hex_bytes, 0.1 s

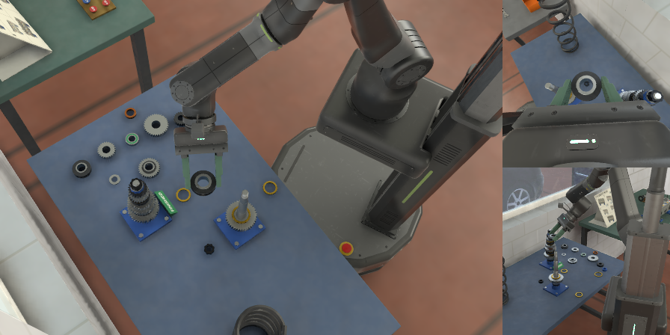R -22 1124 467, 7 71 -70, -99 0 -11, 56. Base. Camera 1397, 7 91 41, 100 -7 0

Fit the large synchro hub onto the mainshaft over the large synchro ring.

8196E7835800800800A42800800800
